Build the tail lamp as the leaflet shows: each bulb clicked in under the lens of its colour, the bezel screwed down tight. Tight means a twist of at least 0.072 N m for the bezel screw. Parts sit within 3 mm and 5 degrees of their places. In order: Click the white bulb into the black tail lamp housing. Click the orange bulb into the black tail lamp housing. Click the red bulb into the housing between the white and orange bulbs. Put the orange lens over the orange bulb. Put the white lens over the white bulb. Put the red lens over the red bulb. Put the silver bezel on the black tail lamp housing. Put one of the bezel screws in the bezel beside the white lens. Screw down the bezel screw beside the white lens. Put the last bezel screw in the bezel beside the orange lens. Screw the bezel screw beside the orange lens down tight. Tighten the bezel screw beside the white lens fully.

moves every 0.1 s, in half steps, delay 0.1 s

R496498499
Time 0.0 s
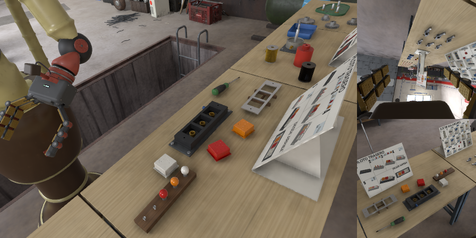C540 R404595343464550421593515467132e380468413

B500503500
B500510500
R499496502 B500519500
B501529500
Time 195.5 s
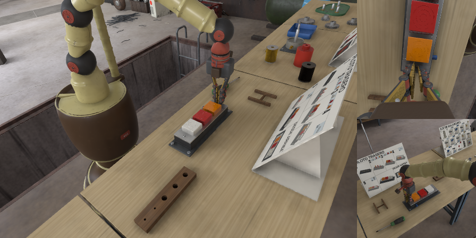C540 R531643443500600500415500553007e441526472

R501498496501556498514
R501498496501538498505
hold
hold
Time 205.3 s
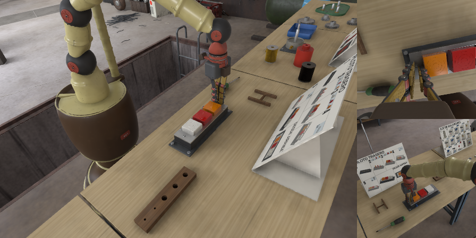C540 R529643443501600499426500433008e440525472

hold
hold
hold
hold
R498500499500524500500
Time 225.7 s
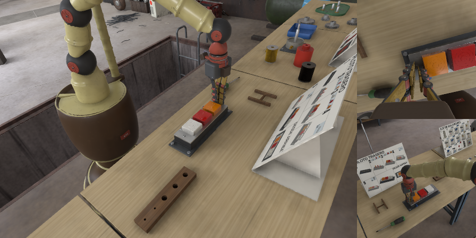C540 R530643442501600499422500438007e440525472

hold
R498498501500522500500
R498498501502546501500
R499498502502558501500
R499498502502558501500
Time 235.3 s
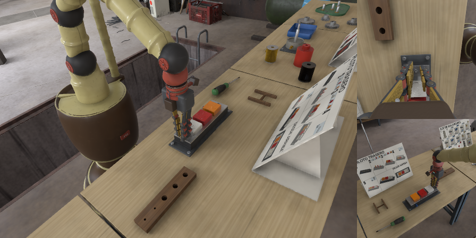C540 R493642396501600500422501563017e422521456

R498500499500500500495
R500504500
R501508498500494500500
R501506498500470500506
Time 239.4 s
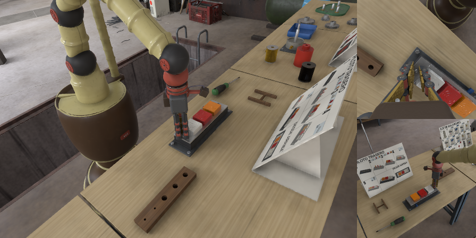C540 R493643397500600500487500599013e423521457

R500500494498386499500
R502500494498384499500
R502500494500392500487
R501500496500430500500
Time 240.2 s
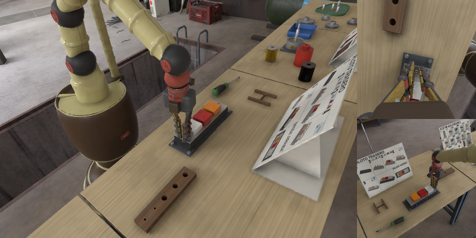C540 R494643396500600500409500540009e424522456

hold
hold
R498500499500504500500
R496500501500524500500
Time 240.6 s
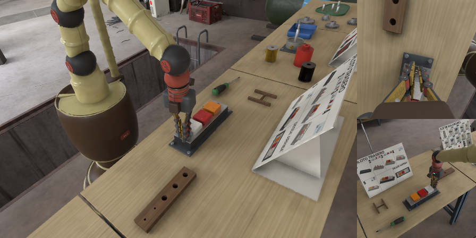C540 R494643396500600500408500540007e424522455

R496500501500544500500
R495500503498556499500
R495500503500558500500
R495500503501560498500
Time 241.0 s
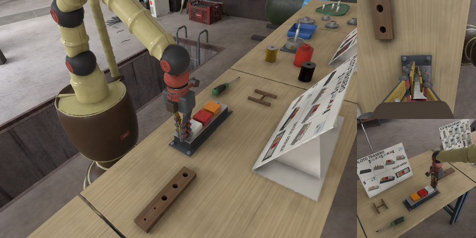C540 R494643396500600499424500565007e423522456

R495500503501560498500
R495500503500560500500
R497500503500560500500
R497500503500560500500
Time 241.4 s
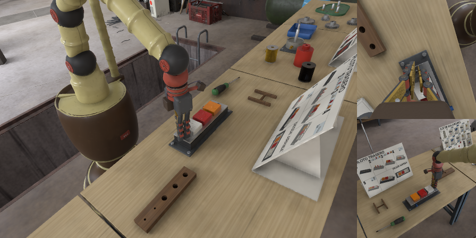C540 R493643397500600500456500590007e423521456

R497500503500558500500
R497500503501558498500
R497500503501560498500
R499500504500560500500
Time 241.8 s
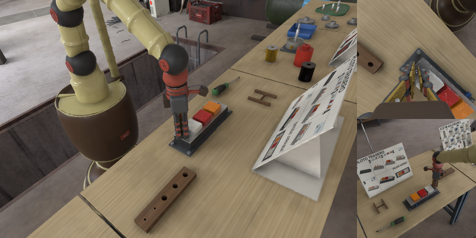C540 R493643397501600500494500600007e423521456

R499500504500560500500
R499500504500558500500
R499500502500556500514
R499500502500536500505
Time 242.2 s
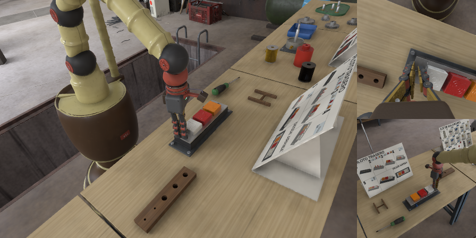C540 R493643398500600499534500594007e423521457

R498500499500516500500
R498500499
hold
hold
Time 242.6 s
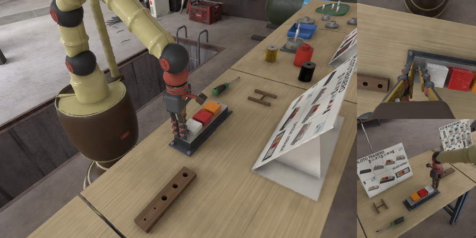C540 R493643398500600499544501590012e423521457

R498500501501494498500
R498500499501456498500
R497500495500414500500
R497500495500392500500
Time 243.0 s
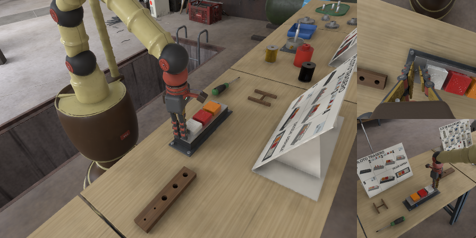C540 R493643398501600500526500597013e422521457

R498500493500386500500
R498500493498386499500
R500500494498386499500
R502500494498386499500
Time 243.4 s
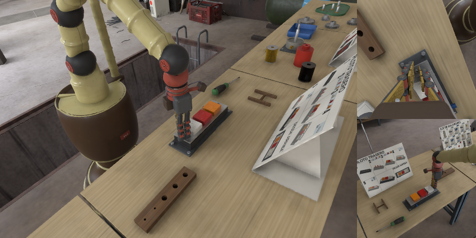C540 R494643397500600500449500586013e423521456

R502500494500392500487
R501500496500430500500
R499500498500472500500
hold
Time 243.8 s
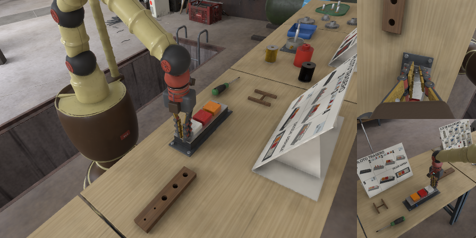C540 R494643396500600500409500541012e424522455

hold
hold
hold
hold
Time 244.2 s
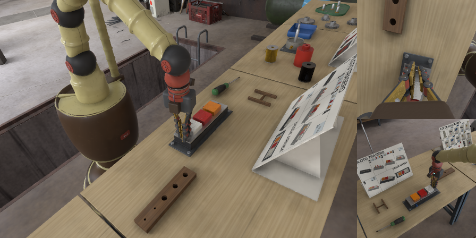C540 R494643396500600500408500540008e424522455

hold
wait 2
R496500501498522499500
R496500501498546499500
R496500501501558498500
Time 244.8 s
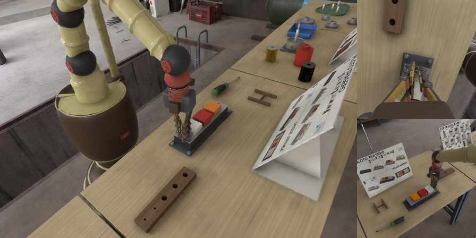C540 R494643396500600500410500544007e424522456

R496500501501556498500
R496500501500544500500
R498498499500480500500
hold
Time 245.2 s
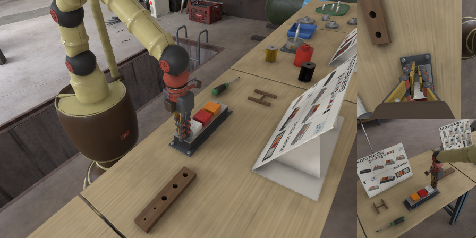C540 R494643396500600500432500573007e423522456

hold
hold
hold
R498498501498524499500
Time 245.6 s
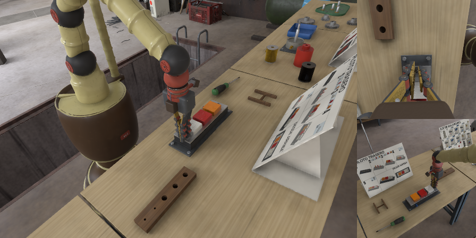C540 R494643396500600500421500561007e423522456

R496498501498546499500
R495500503501556498500
R495500503501558498500
R497500503500558500500
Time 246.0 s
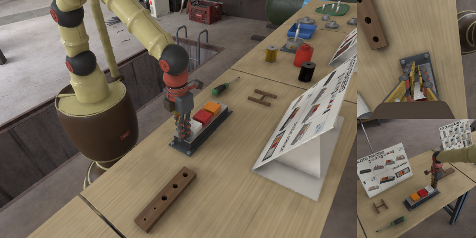C540 R494643396501600500442501581007e423521456

R497500503500558500500
R497500503500558500500
R497500503500558500500
R497500503500558500500
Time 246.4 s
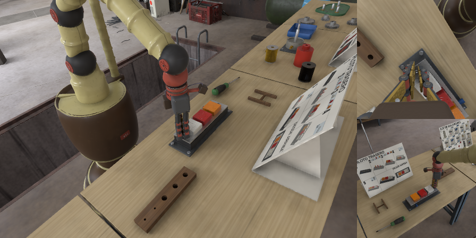C540 R493643397500600499478501598007e423521456

R499500504501558498500
R499500502501558498500
R499500502500556500500
R499500502500556500500
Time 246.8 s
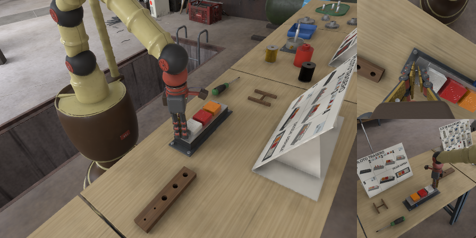C540 R493643398501600499517501599007e422521457

R499500502500554500514
R499500502501536498505
hold
R498500499500504500500
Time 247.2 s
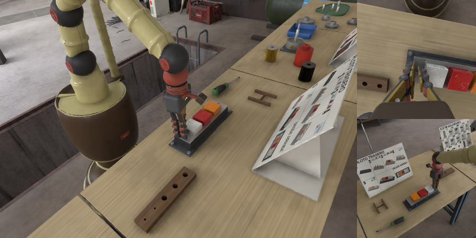C540 R493643398501600499545500589008e423521457

hold
hold
R498500499501494498500
R498500499500456500500
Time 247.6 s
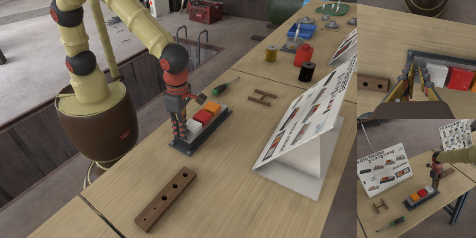C540 R493643398500600499545501589012e423521457

R497500497500416500500
R497500495498392499500
R496500493498386499500
R498500493498384499500
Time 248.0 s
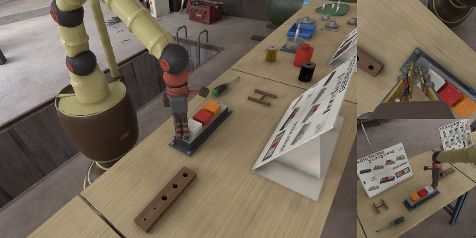C540 R494643397501600499488501599013e423521457

R500500494500386500500
R502500494500386500500
R502500494498392499487
R499500496498430499500
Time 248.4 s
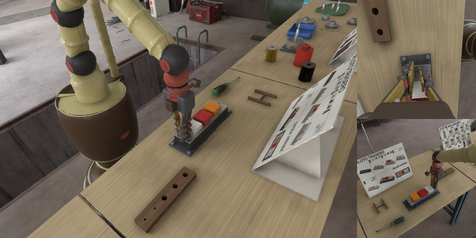C540 R494643396501600500420501560013e423522456

R499500498500472500500
hold
hold
hold
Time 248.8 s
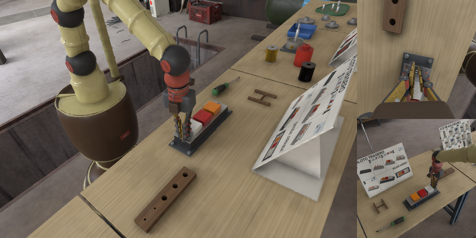C540 R494643396500600500409500541008e424522455

hold
hold
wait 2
R496498501498524499500
R496500501498546499500
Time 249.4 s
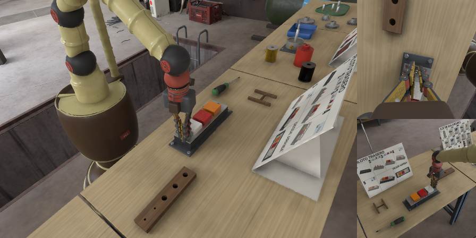C540 R494643396500600500409500541007e424522455

R496500501501558498500
R498496499500498500500
hold
hold
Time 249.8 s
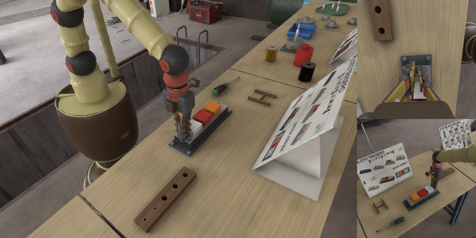C540 R494643396500600499419501559007e423522456

hold
hold
R496498501501522498500
R496500501501542498500
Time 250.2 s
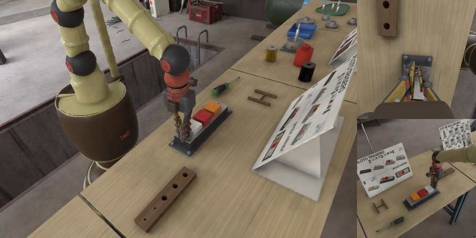C540 R494643396500600499416501554007e423522456

R496500501501552498500
R495500503500552500500
R495500503500552500500
R495500503500554500500
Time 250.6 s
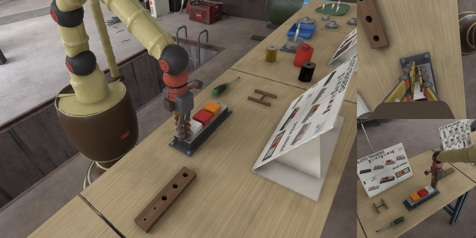C540 R494643396501600499440501580007e423521456

R497500503501554498500
R497500503501552498500
R497500503502552501500
R497500503502554501500
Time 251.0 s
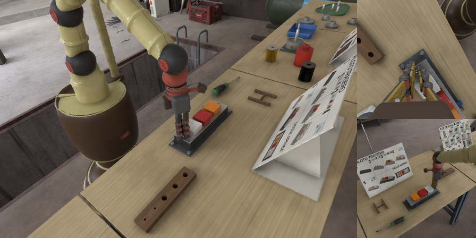C540 R493643397501600499472501596007e422521457

R497500503500554500500
R497500503501552498500
R497500503501552498500
R499500502502554501500
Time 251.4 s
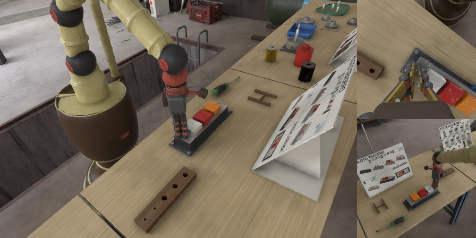C540 R493643397501600499509501600007e422521457

R499500502500554500500
R499500502500548500515
R498500501500532500505
hold
